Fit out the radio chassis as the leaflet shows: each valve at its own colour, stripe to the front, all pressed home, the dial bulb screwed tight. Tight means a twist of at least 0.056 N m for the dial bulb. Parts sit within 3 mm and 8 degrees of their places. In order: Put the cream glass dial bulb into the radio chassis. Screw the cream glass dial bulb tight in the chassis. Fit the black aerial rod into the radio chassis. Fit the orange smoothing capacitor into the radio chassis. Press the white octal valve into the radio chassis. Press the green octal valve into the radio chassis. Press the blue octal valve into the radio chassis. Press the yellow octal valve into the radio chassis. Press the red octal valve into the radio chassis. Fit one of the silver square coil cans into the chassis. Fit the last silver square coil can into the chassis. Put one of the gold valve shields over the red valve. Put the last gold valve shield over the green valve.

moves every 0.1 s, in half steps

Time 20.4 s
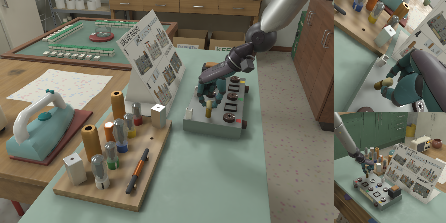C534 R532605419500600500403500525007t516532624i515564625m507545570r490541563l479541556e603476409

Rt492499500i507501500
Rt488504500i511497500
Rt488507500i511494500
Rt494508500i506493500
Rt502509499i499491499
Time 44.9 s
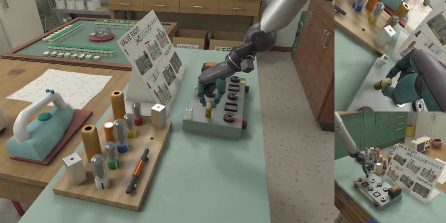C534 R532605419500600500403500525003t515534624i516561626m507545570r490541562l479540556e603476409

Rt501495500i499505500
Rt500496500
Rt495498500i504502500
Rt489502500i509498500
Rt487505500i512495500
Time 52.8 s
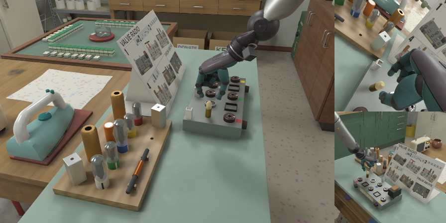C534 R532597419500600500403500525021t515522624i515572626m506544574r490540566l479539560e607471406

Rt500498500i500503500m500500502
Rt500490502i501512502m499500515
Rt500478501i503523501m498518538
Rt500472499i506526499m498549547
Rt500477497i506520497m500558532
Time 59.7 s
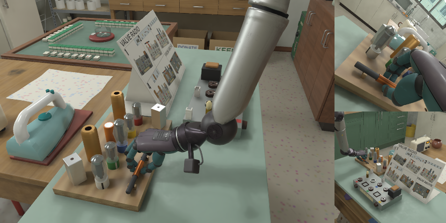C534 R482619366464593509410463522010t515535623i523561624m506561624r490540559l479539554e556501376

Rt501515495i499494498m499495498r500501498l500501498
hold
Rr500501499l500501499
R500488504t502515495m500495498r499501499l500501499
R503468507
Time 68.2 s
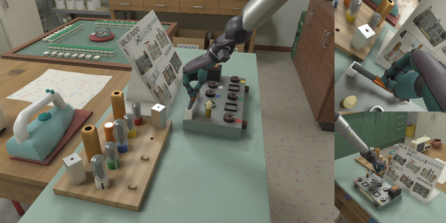C534 R522604434500600500404500527000t517547623i525552626m506543621r490542560l478541554e602484416

R500504496t501520491m499497499r499500500
R500496496t500512494i497491496m500501500r499500501l500499501
R500490496t499498499i499500499m501509503r500500502l501498503
R499488498t499489501i500507500m501515505l500499502
Rt498487502m501515505r500500502l500500502
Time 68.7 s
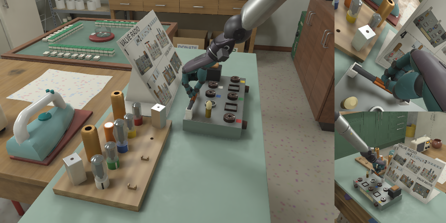C534 R521604434500600500404500527000t517547622i525554626m506545621r490541562l479539556e603484415

Rr500500502l500500502
Ri499501499r500500502
Rr500500502l500500502
Ri499500500
R502488499r500499501l501500501
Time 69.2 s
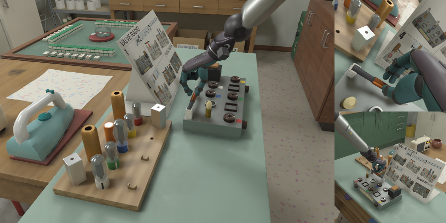C534 R521603434500600500404500527008t515535624i523559625m506559625r490541565l478539559e603483415

R504470498r500499501
R491458491500498500500t500488500i500512500m500512500
R468456479500492500500t500484500i500515500m500515500
R439468464500488500500m500513500
R413482450500488500500i500506500
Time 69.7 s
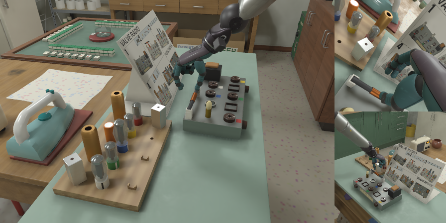C534 R517596431500600500403500524036t515521624i523572626m506572625r490540566l479539559e605482415

R396494438500488500500
R385500432501486502500
R384502430501486502500
R382504431501486502500
R382504431501486502500
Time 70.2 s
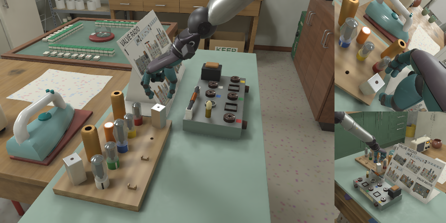C534 R492597418500600500401500514040t515519624i523574626m506574626r490540566l479539559e590488411

R382506431500486500500
R382506431500486500500
R382506431500488500500
R388506433501488502500
R391508436501488502500
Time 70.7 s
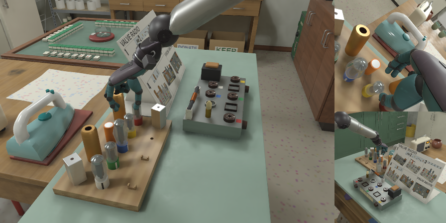C534 R468598404500600500400500505040t515519624i523574626m506574626r490540566l479539559e574500406

R411512446501490502500
R442520465501490502500
R469520481
hold
R497506497
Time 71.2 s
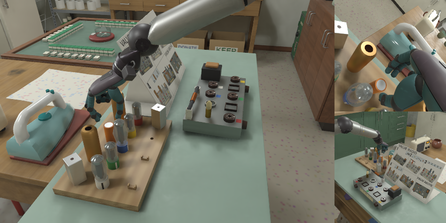C534 R458601398500600500400500499040t515519624i523574626m506574626r490540566l479539559e566511401

hold
R502500499
hold
R502502499
R502512499500498500500
R502526499
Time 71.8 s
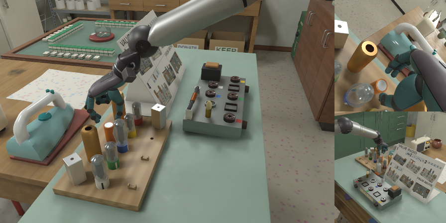C534 R458603398500600500400500499040t515519624i523574626m506574626r490540566l479539559e566512401

R502536499
R502540499t501501500i500499500m500499500e493536503
R502536499500500500500t501507499i500496499m500497499r500500499
R502530499t500501500i500499500m500499500r500500501
R503518501t500507499i500496499m500496499r500500499l500500499
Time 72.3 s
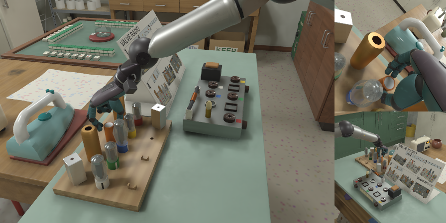C534 R458610398500600500400500498034t515523624i523572625m506572625r490540566l479539559e565517402

Rt500499500i500501500m500499500r500500501l500500501
Rl500500501
Rt500502501i500497501m500496501
Ri500496500
Ri500495500m500495500l500500499
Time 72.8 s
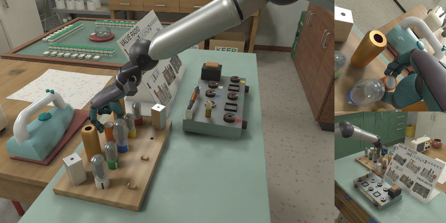C534 R458611398500600500400500498027t515525625i523568625m506567626r490540567l479539560e564518402

Rt500505500i500494500m500494500
Rt499500500m500499500
Rt500502499i500500499m500498499
Rt501512496i499496498m500495497r500500498l500500499
Rt502523493i499492497m499490496r500500497l500500497
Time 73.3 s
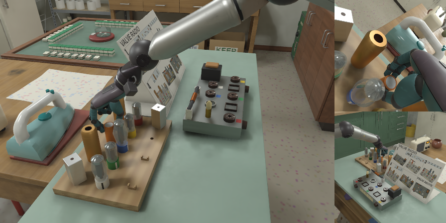C534 R458611398500600500400500498023t515527624i523566625m507566625r490540565l479539559e564518402

Rt503528490i498487496m499487494r500500497l501500497
Rt503526491r500500497
Rm500486494r500500497l501501498
Rm500487495r500500497l501501498
Rt502525491r500500497l500500498
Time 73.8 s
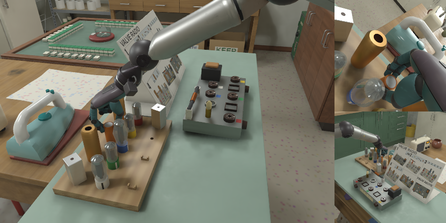C534 R458611398500600500400500498022t515528624i523565625m506565625r490540561l479540555e564518402

Rr500500497l500500498
hold
R502488499r500501498l500501498
R502470499
R502448499
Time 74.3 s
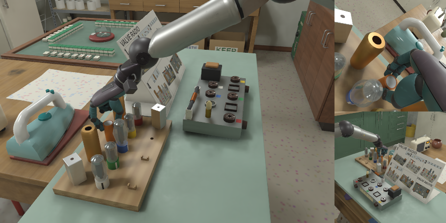C534 R458609398500600500400500498022t515528624i523565625m506565625r490541558l479541552e565517402

R502430499500504500500r499501499l500501499
R505412502500508500500
R513396505500514500500
R536398516500520500500r500501499
R569418530500522500500
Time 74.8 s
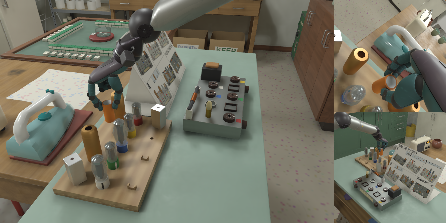C534 R461591400500600500400500507022t515528624i523565625m506565625r490542557l478542551e568503400

R600448544500522500500e566400509
R617474554499522498500
R625492557499520498500
R626502558499518498500
R628508558500518500500
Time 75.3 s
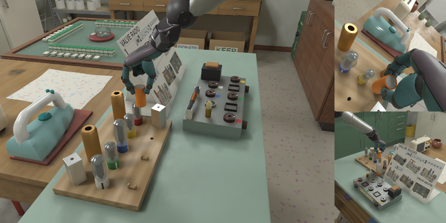C534 R484587410500600500402500521022t515528624i523565625m506565625r490542556l478542551e582484401

R628508558500518500500
R628508558499520498500
R628508558499520498500
R628508558499520498500
R628510558500518500500
